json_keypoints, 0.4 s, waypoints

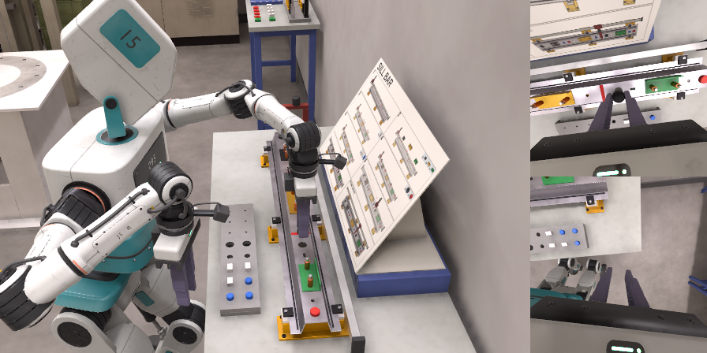R 338 -350 214, 0 0 -100, 0 -100 0, 31. L 531 -25 140, 0 0 -100, 23 -97 0, 28. Base. Camera 648 -1070 982, -16 82 -55, 98 18 -3
{"right": {"points": [338.2, -349.4, 333.7, 338.1, -324.2, 213.7, 338.3, -374.9, 213.8]}, "left": {"points": [530.7, -24.7, 259.8, 536.3, -48.6, 139.9, 525.0, -1.5, 139.8]}, "base": [0.0, 0.0, 0.000]}

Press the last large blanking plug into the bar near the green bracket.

{"right": {"points": [338.1, -349.2, 333.8, 338.0, -324.0, 213.8, 338.2, -374.6, 213.8]}, "left": {"points": [530.3, -25.1, 235.9, 532.5, -35.1, 115.9, 527.9, -15.7, 115.9]}, "base": [-0.1, 0.0, 0.000]}
